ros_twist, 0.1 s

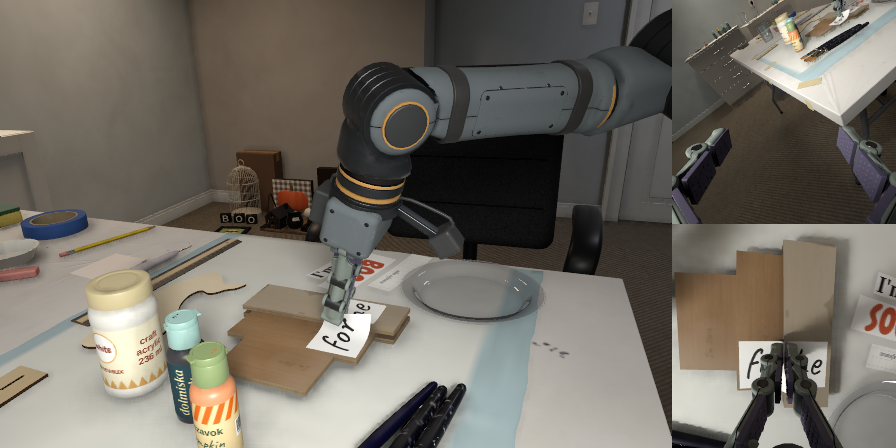R 490 -451 38, 13 -30 -94, -72 -69 12, 1. L 559 112 86, 37 -88 -30, -88 -22 -43, 106. Camera 665 -4 300, -35 -88 -33, -92 38 -4

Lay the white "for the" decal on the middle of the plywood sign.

right_twist: {linear: {x: 0.000, y: 0.000, z: 0.000}, angular: {x: 0.00, y: 0.00, z: 0.00}}
right_gripper: {position: 0.036}
left_twist: {linear: {x: -0.003, y: 0.002, z: 0.002}, angular: {x: 0.00, y: 0.00, z: 0.00}}
left_gripper: {position: 0.106}
